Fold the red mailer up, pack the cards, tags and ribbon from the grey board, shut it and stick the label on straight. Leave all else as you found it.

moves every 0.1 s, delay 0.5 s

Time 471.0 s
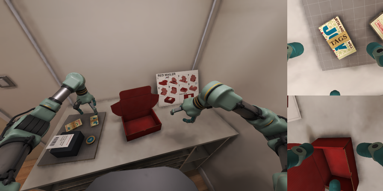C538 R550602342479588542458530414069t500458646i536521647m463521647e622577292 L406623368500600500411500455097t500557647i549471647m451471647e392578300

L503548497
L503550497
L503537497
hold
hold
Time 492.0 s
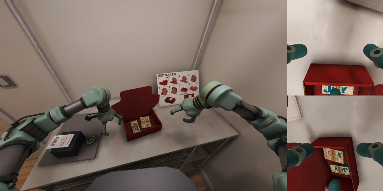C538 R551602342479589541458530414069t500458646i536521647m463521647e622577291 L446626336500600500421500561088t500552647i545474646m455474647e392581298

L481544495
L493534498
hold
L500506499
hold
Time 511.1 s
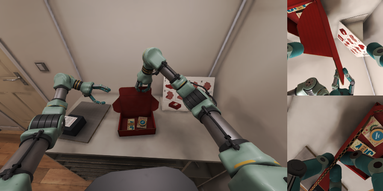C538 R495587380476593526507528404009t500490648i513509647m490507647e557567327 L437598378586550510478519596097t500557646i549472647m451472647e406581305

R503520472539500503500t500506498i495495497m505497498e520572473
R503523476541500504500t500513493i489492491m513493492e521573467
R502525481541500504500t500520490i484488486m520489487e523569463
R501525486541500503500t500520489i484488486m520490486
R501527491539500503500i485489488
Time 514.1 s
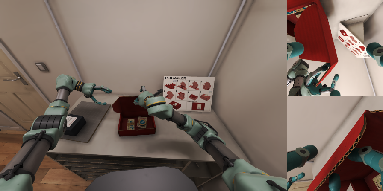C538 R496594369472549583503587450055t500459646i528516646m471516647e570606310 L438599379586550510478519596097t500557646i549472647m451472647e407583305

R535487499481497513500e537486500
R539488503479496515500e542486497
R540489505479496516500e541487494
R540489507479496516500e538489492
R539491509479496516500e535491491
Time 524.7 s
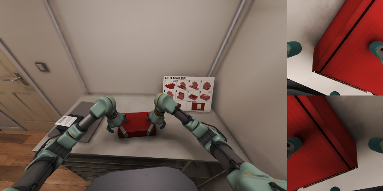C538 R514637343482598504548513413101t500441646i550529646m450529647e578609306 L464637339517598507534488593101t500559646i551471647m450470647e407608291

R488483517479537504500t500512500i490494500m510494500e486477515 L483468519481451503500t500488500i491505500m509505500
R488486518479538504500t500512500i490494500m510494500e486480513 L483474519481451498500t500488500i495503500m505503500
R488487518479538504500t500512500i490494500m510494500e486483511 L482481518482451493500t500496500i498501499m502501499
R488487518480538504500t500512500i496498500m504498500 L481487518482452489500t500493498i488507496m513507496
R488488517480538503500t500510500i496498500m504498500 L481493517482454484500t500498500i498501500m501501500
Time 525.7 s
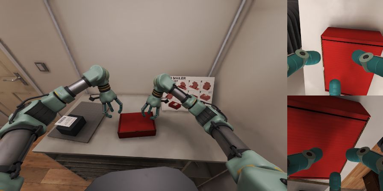C538 R507619353469593481477474406036t500473647i522513647m477513647e575587319 L454609350520596479439529573044t500534646i525486645m476486645e401567306

R489488517479537504500
R490489517480537504500
R490489517480538504500
R490489517480538504500
R489489516480538504500 L501498498500500500500
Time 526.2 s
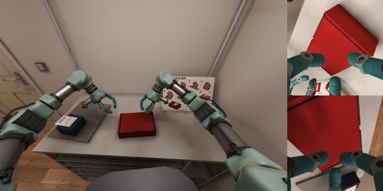C538 R501614361452585476434448446022t500480645i516509645m484509645e573582321 L448610356558579483424561523043t500531647i525486646m474485646e392573299

R489489515480536504500
R492491511485527503500
R496494506491516502500
hold
hold
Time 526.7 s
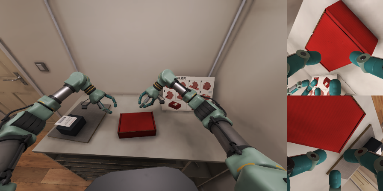C538 R496610368438576481423436495029t500477646i520511646m481511646e572580322 L448610356559579484424562521047t500532647i527485646m472484647e392574299

hold
hold
B500502500
B502508501
B503518503
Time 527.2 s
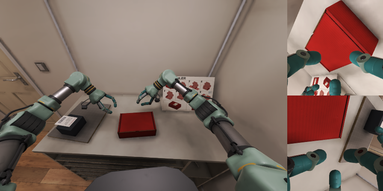C538 R494608372431572488428436528029t500477646i520511646m481511646e574580322 L448610356560579483424562521047t500532647i527485646m472484647e392574299

B505529504
B507539506
B509547507
B509554509
B510559509
L501498498 B511563509
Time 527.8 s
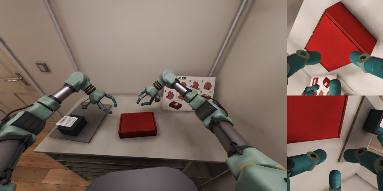C538 R493608372431571489429435528029t500477646i520511646m481511646e571580322 L447609356559579483424561521047t500532647i527484646m472484647e389574299

B511564509
B511564510
B511563510
B510559510
B509554509
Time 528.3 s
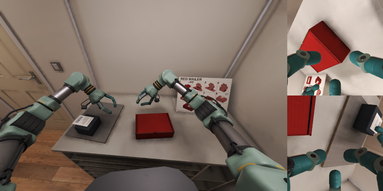C538 R493608372431572488428436528029t500477646i520511646m481511646e573580321 L448610356559579483424562521047t500532647i527484646m472484647e391574298

B508547507
B507539505
B505530504
B504520504
B502509502
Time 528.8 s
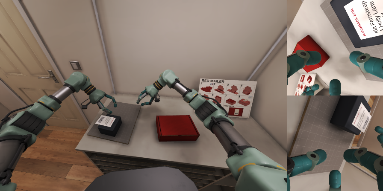C538 R494608372431572488428436528029t500477646i520511646m481511646e575580321 L448610356560579483424562521047t500532647i527484646m472484647e392574299

hold
hold
hold
hold
hold
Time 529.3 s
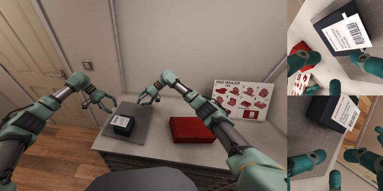C538 R495608372432572488428436528029t500477646i520511646m481511646e576580321 L449610356560578483424562521047t500532647i527484646m472484647e393574299

hold
hold
hold
hold
L501517498
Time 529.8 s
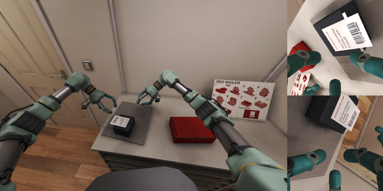C538 R493608372431572489429436528029t500477646i520511646m481511646e573580322 L447610356559579483424562521047t500532647i527484646m472484647e391574299

L500535497
L500547497
L500547497
L501540498
L501533498
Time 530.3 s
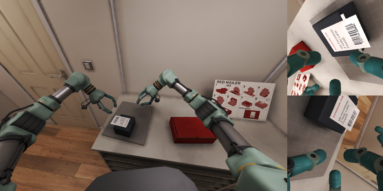C538 R494608372431572488428436528029t500477646i520511646m481511646e574580322 L448610356560579483424562521047t500532647i527484646m472484647e392574299

L501521498
hold
hold
hold
hold
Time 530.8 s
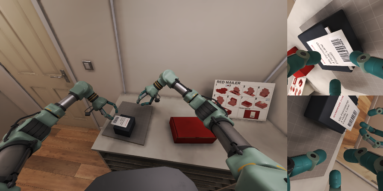C538 R494608372431572488428436528029t500477646i520511646m481511646e574580321 L448627356560578483424562521047t500532647i527484646m472484647e394584297

L504501498t500495500i497502500m503502500
L507503497501499501500i496502500m504502500
L509504497t500494500m504502500
L508503497t500494500i496502500m504502500
L505498498t500495500i496502500m504502500
L503493498t500494500i496502500m504502500
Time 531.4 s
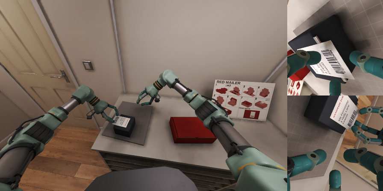C538 R494608372431572488428436528029t500477646i520511646m481511646e574580322 L448631356560579483424562521047t500532647i527484646m472484647e394586297

L501489498t500494500i496502500m504503500
L501488498t500495500i496502500m504503500
L502489498t500494500i496502500m504503500
L503490498t500494500i496503500m504502500
L504491498t500494500i496503500m505502500
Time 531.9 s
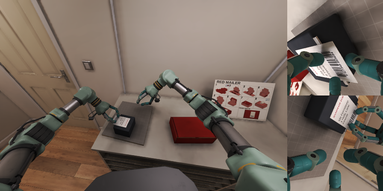C538 R494608372431572488428436528029t500477646i520511646m481511646e574580322 L450632355559579485424561521034t500523647i522487646m477487647e395587296

L505492498t500494500i496503500m505502500
L503495498t500494500i496502500m505503500
L501498499t500494500i496502500m504503500
L499500499t500495500i496502500m505503500
L498501499i496503500m505503500
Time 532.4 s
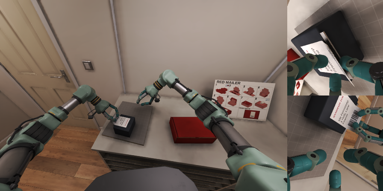C538 R494608372431572488428436528029t500477646i520511646m481511646e574580322 L451629355559579485423561521019t500515647i516490646m483491647e394585296

L498501499t500498499i495504499m506504499
Li495504499m506505499
Lt500495498i497503498m504504498
Lt500490496i493505496m507506495
Lt500486493i489508493m511508492
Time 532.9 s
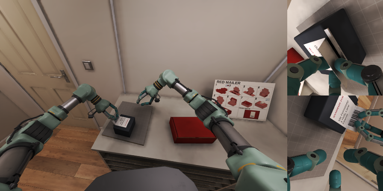C538 R494608372431572488428436528029t500477646i520511646m481511646e574580322 L451628355559579485423561521007t500507648i511492647m489493648e394585297

Lt500485492i488509491m513510490
Li488510491m512511491
Li489510492
Li490510493m511511492
hold
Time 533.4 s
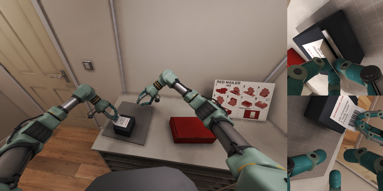C538 R494608372431572488428436528029t500477646i520511646m481511646e574580322 L450628355559579485424561521002t500507648i508494647m493494648e394585297

L502491498
L505479497
L508468497
L510461496
L512457499500495500500i491511493m510512492
L515453503500485499500
L517456509500473498500
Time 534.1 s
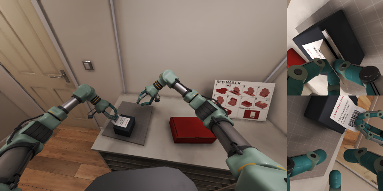C538 R494608372431572488428436528029t500477646i520511646m481511646e574580321 L451628355559579484424561521000t500506647i507494646m494494646e394585296

L518462512500463497500
L519473512500457495500
L519482510501455494500
L520491506503454492500
L521497502505454491500
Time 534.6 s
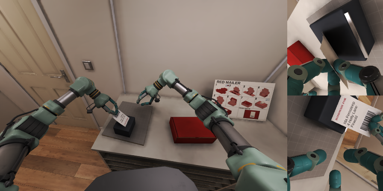C538 R494608372431572488428436528029t500477646i520511646m481511646e574580322 L454614355560579487423561517000t500506647i507495646m494494646e392578298

L522502497507455490500t500486492m509512493
L523505492509456490500e502526491
L523509488511456490500e513536496
L524511486513456490500e527547502
L524513483515456491500i492511494m508512493e543558505
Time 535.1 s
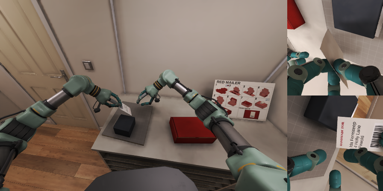C538 R494608372431572488428436528029t500477646i520511646m481511646e574580322 L462604361561576523428565474000t500506647i507495646m494495646e385577293

L525514481518456491500
L525516478520456492500
L524518475521456494500
L520516476518463496500
L513510482512475498500
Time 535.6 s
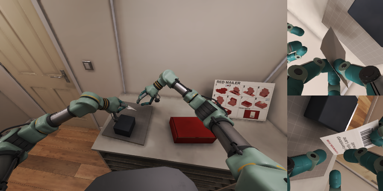C538 R494608372431572488428436528029t500477646i520511646m481511646e574580322 L470607360542565563461576448000t500506647i507495646m494495647e386587289

hold
hold
hold
Lt500485491i493511493m507512493
hold
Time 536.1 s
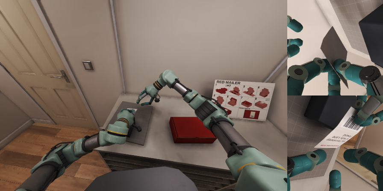C538 R494608372431572488428436528029t500477646i520511646m481511646e573580322 L478614353503543590498590457000t500506647i507495646m494495647e414617287

B499495500
B497487499
Li494511495 B495477497
B493468496
B491459495
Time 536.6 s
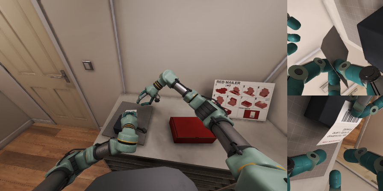C538 R494608372431572488428436528029t500477646i520511646m481511646e573580322 L479615351492538592503592462000t500506647i507495646m494495647e421623284

B489452494
B488446493
B487441493
B486437493
B485434492
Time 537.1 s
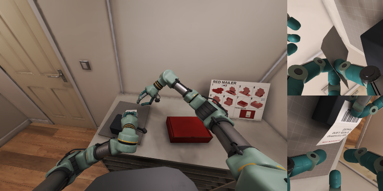C538 R495608372432572489428436528029t500477646i520511646m481511646e576580322 L480615350493538592503592462000t500506647i507495646m494495646e424623284

B484433491
B485434492
B485435492
Lt500484491i494511494m506512494 B486438492
B487443493
